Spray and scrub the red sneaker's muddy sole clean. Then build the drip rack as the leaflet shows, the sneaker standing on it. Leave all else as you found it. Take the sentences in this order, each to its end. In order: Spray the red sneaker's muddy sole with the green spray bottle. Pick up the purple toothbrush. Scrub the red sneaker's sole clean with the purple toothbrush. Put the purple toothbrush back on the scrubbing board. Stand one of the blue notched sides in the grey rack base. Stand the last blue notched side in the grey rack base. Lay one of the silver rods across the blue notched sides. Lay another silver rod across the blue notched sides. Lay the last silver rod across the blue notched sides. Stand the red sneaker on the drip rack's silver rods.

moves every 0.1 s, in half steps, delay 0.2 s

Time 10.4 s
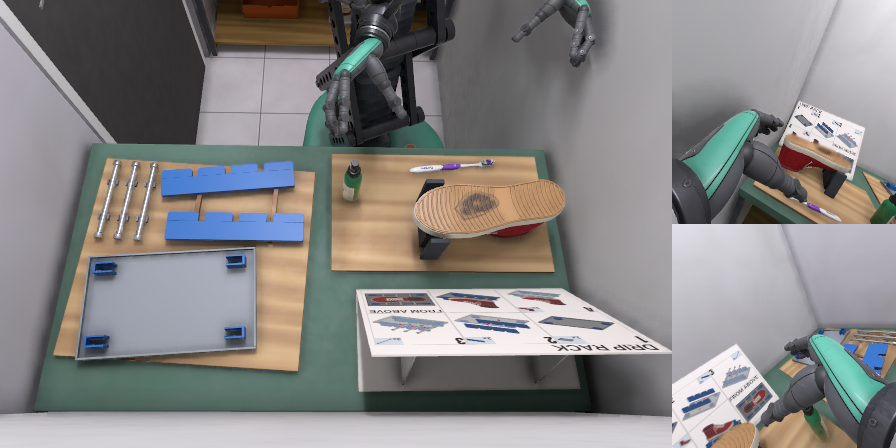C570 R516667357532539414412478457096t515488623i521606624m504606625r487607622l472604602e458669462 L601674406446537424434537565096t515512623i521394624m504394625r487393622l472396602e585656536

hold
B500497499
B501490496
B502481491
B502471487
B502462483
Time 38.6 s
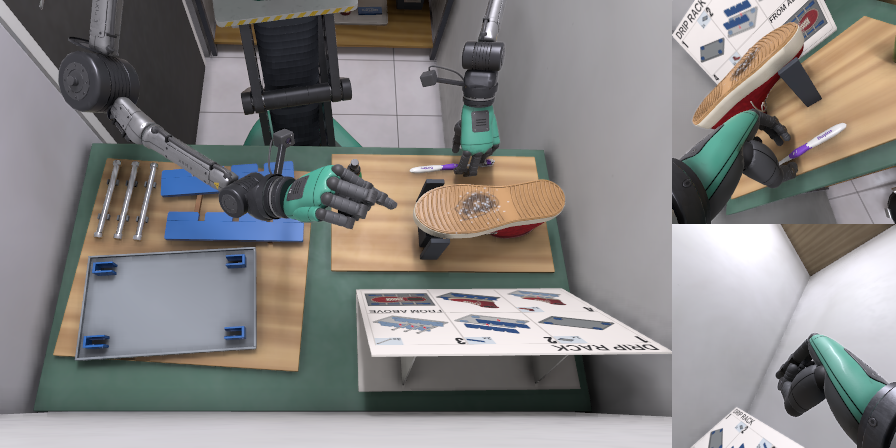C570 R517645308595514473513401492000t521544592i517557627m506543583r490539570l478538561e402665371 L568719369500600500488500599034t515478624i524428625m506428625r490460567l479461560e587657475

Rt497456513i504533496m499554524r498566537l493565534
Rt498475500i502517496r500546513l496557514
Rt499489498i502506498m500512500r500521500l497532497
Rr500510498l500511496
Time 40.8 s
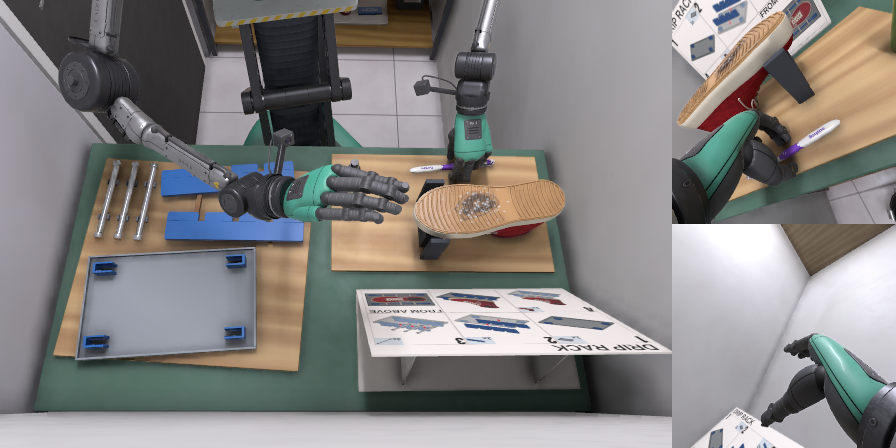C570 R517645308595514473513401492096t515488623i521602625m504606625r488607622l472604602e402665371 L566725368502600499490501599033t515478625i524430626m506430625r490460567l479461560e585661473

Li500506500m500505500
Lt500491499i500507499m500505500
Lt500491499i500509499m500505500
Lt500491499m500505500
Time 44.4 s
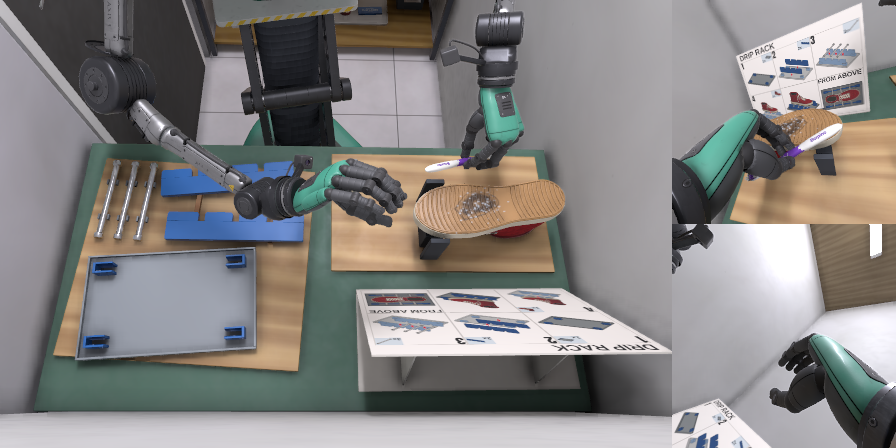C570 R520655312587503451522408533038t515518624i521571626m504572625r488573622l473575610e407673376 L561684347477594474456514589005t514468625i524447626m505447625r490457556l478458551e586665461

R508528508467514506500 L451468420475482522500
R508526508467514506500 L445474419475482522500
R508526508467514506500 L443478418475482524500
R508526508469514506500 L443478420473482524500
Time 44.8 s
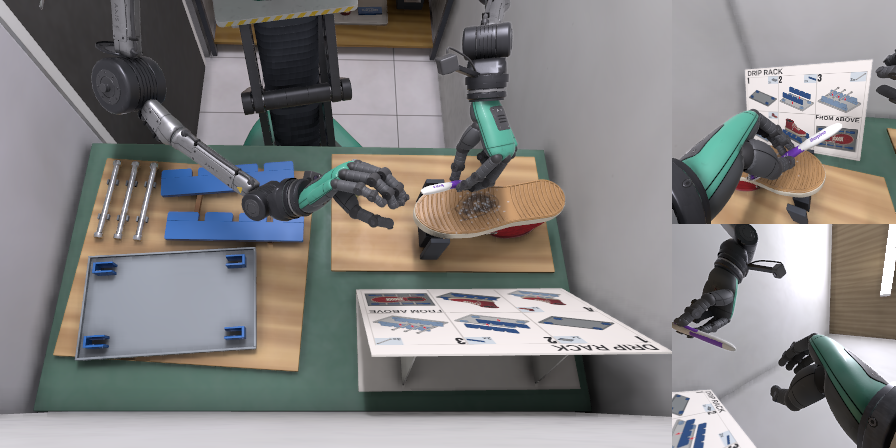C570 R522661313581494442530420551035t515522624i521572626m504573625r488573622l473575610e410676379 L552676330466583455442519579005t514468625i523447626m506447626r490457556l478458551e578676446

R508526508472512505500 L447480428476484520500
R506520508476510504500 L455482438479486517500
R505514505482508504500 L467488454484490512500
R503510503487504503500 L479494471491494510500
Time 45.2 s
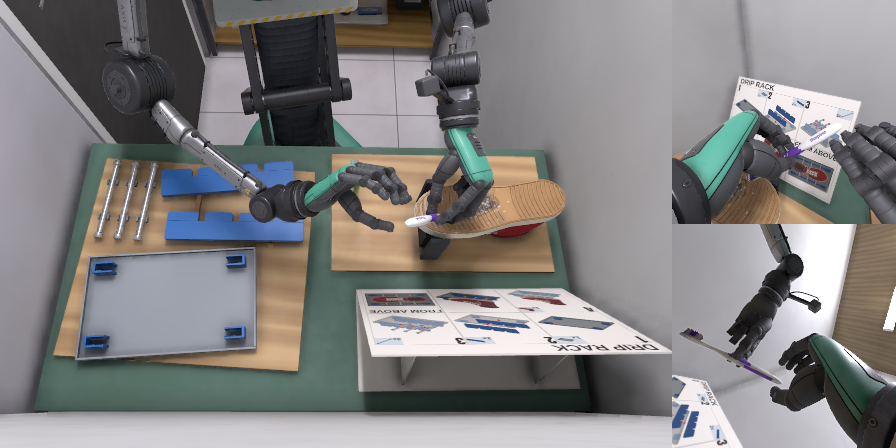C570 R523665315576484437538433563036t515522624i521572626m504573625r488573622l473575610e413678381 L541671314461568438430521568005t514468625i523447626m506447626r490457556l478458551e563684434

R502506501493502502500 L491496487495496505500
hold
R499498502
hold
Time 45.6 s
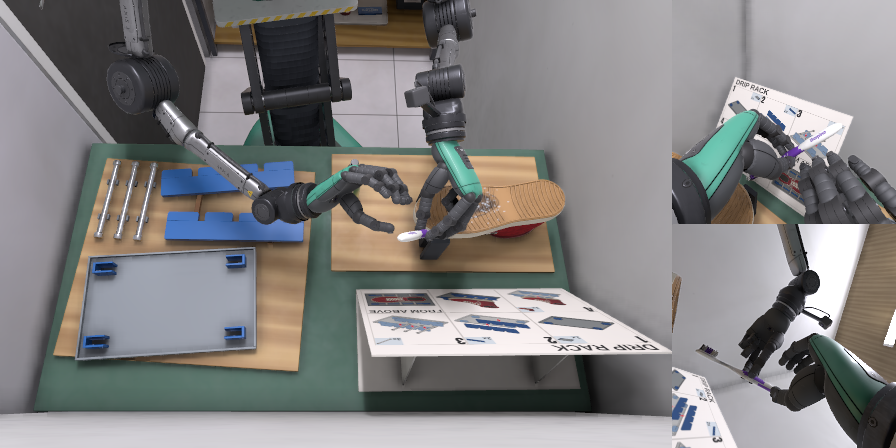C570 R524667315575481436541437566036t515522624i521572626m504573625r488573622l473575610e414679382 L538670310460563434427521565005t514468625i523447626m506447626r490457556l478458551e559686431

Rt500502500i500497500m500498500r500497500l500499500
R504500495500502500500t500505500i500494500m500495500r500495500l500496500 L500500500
R508500488501504498500m500495500r500495500
R516500479499506498500t500504500i500494500m500495500r500495500l500496500
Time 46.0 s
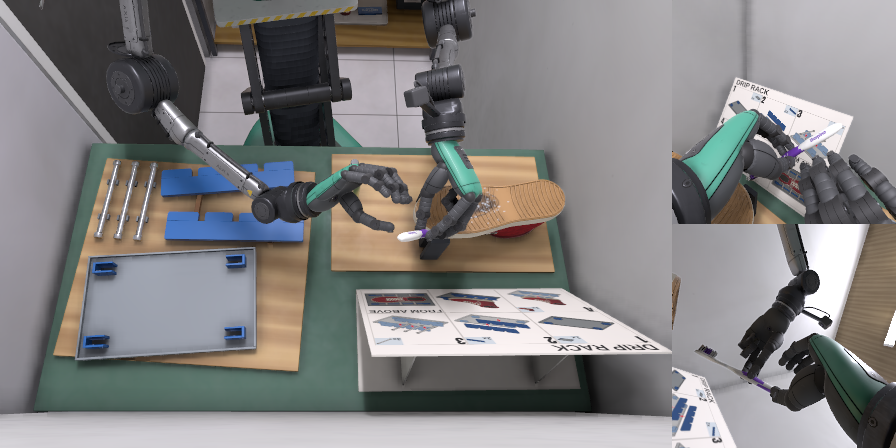C570 R524667315574481436541437566032t515523624i521570626m504571625r488570622l473574610e414679382 L538670310460563434427521565005t514468625i523447626m506447626r490457556l478458551e559686431

R521500475499506498500t500504500i500494500m500495500r500495500l500495500 Lm499512493
R524498471499506498500t500504500i500494500m500495500r500495500
R524496471498504499500t500504500i500494500m500495500r500495500l500495500
R518498480t500504500i500494500m500495500r500495500l500495500
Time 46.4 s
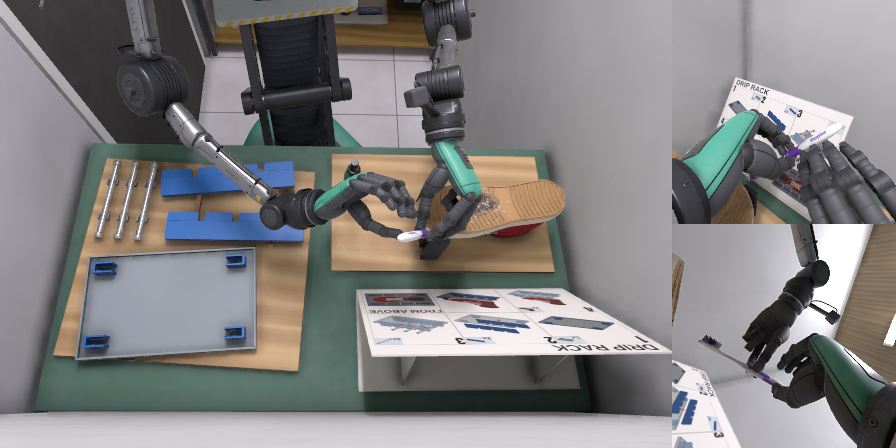C570 R527667309571479433542437565020t515529624i521562626m504565625r488564622l473568610e421678380 L538670310460563434427521565005t514468625i523447626m507448626r490457556l478458551e559686431

R511496489t500504500i500494500m500495500r500495500l500494500
R505498495t500504500i500493500m500495500r500495500l500494500
Rt500504500m500495500r500495500l500494500
Rt500499500i500499499m500495500r500494500l500494500
